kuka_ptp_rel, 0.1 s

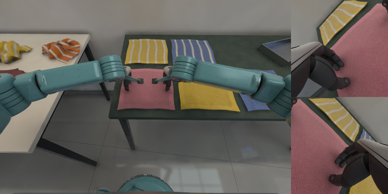R joints 81 31 -84 104 35 -79 76, 571 -100 17, 0 0 -100, 100 -1 0, 30, tips 15 24 124, 21 69 126, 4 69 125. L joints 81 28 -84 102 35 -79 76, 571 85 17, 0 0 -100, -100 1 0, 30, tips 15 -24 124, 21 -69 125, 4 -69 125. Torso joints 206. Base. Head 0 55. Camera 184 0 468, 58 0 -82, 0 -100 0

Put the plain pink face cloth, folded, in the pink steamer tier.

R: GRIP(30.5)
R: SET_thumb({thumb_x -0.2, thumb_y -0.1, thumb_z 1.0})
L: PTP_REL {A1 -0.07, A2 -0.04, A3 -0.02, A4 -0.12, A5 -0.07, A6 0.09, A7 -0.02}
L: SET_thumb({thumb_x -0.3, thumb_y -1.0, thumb_z 1.0})
